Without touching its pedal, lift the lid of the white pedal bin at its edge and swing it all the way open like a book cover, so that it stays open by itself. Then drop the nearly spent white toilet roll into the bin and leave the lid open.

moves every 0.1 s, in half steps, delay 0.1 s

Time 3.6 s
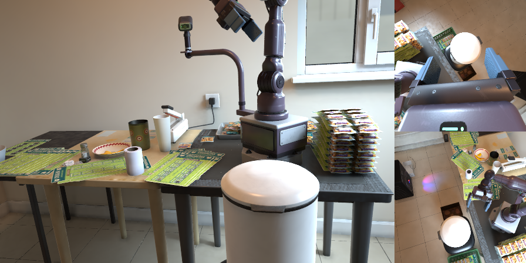C515 R536489473545569443441474423094e572458549

hold
R497508494502502498500
R492520483507506493494
R488536468514512488500
R483550458518516484496
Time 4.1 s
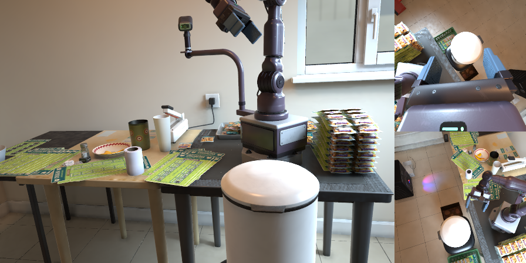C515 R534492471545569444438479424088e571458547

R480558449521520480500
R480560447521520480497
R480560447521520480500
R478560447521520480496
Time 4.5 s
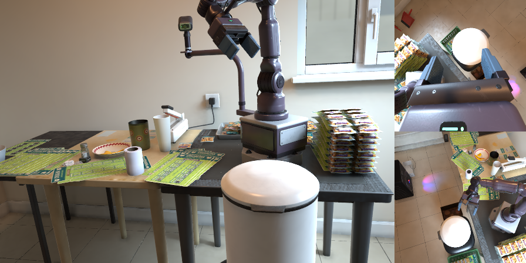C515 R530505460548571449427500432081e561458538

R478560447521522480500
R480562447523522481496
R480560447523520481500
R478560447521520480496
